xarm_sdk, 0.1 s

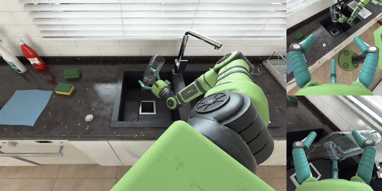R 476 -461 1007, 98 -18 -5, -4 -45 89, 97. L 401 84 1383, 9 -84 -54, -85 -35 40, 102. Camera 103 -53 1548, 43 -43 -79, -71 -71 0
right.set_servo_cartesian([476.1, -461.2, 1006.6, 93.1, -26.5, 78.5])
right.set_gripper_position(805)
left.set_servo_cartesian([400.7, 83.5, 1382.8, 143.7, -47.9, -38.8])
left.set_gripper_position(850)

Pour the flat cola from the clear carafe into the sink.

right.set_servo_cartesian([476.8, -454.9, 1015.6, 91.0, -17.9, 79.8])
right.set_gripper_position(550)
left.set_servo_cartesian([400.4, 84.0, 1382.9, 143.7, -47.9, -38.8])
